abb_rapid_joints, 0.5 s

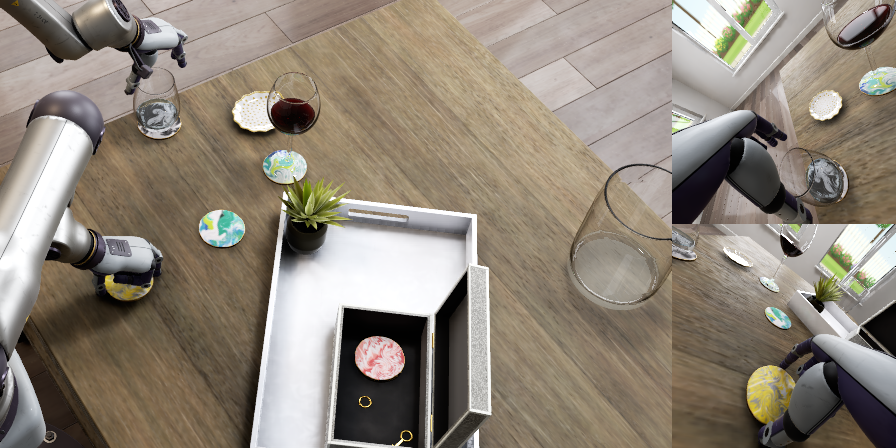R joints -31 97 86 72 -51 -20, 426 13 16, 1 -1 -100, 89 -45 1, 50, tips 17 -1 137, 27 99 138, 6 32 79, -11 28 70. L joints 12 74 78 -135 22 108, 708 263 146, 1 18 -98, -100 0 -1, 102, tips 17 7 137, 28 -111 139, 5 -112 138, -17 -113 134. Camera -165 -805 1557, 49 34 -80, 67 -73 10
T_ROB_R: MoveAbsJ [-30.6,97.1,86.0,72.2,-50.5,-19.7], vmax, fine, tool0;
T_ROB_R: g_MoveTo 49.7;
T_ROB_R: Set_thumb [16.7,-0.5,136.9];
T_ROB_R: Set_index [26.9,99.3,138.3];
T_ROB_R: Set_middle [5.5,32.1,78.6];
T_ROB_R: Set_ring [-11.0,28.0,70.4];
T_ROB_L: MoveAbsJ [12.5,73.6,77.8,-135.4,22.1,108.4], vmax, fine, tool0;
T_ROB_L: g_MoveTo 101.6;
T_ROB_L: Set_thumb [16.5,6.6,137.0];
T_ROB_L: Set_index [28.0,-110.8,138.6];
T_ROB_L: Set_middle [5.5,-112.2,138.1];
T_ROB_L: Set_ring [-17.4,-113.0,133.8];

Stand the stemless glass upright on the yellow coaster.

T_ROB_R: g_MoveTo 61.9;
T_ROB_R: Set_thumb [16.7,-7.0,136.9];
T_ROB_R: Set_index [27.9,108.6,138.3];
T_ROB_R: Set_middle [5.5,35.5,93.4];
T_ROB_R: Set_ring [-10.9,29.4,85.5];
T_ROB_L: MoveAbsJ [14.6,80.8,71.1,-140.2,21.7,111.4], vmax, fine, tool0;
T_ROB_L: g_MoveTo 105.4;
T_ROB_L: Set_thumb [16.6,9.7,136.3];
T_ROB_L: Set_index [28.0,-112.5,138.4];
T_ROB_L: Set_middle [5.5,-112.2,138.0];
T_ROB_L: Set_ring [-17.6,-113.0,133.8];
